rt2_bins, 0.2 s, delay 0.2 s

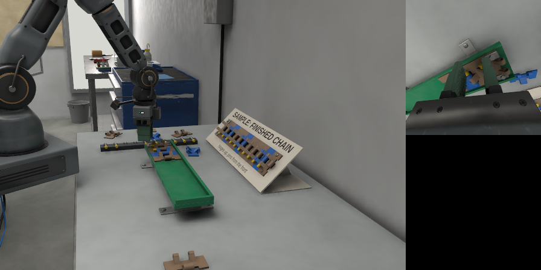R 417 -95 100, 0 0 -100, 77 64 0, 30. Base. Camera -300 -1019 459, 70 65 -29, 69 -72 2

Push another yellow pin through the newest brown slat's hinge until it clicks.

0 128 153 126 129 128 205 175 128 128 128
